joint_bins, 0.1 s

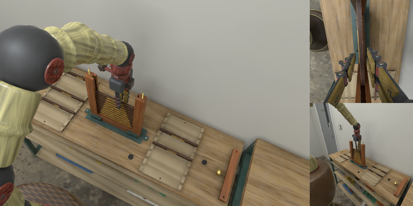R joints 0 10 34 91 0 44 90, 580 4 225, 0 0 -100, 100 1 0, 27. Torso joints 249. Base. Camera 72 -278 1103, 54 15 -83, 42 -90 12

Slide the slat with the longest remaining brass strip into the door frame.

128 125 126 128 128 133 128 53 128 128 128 128
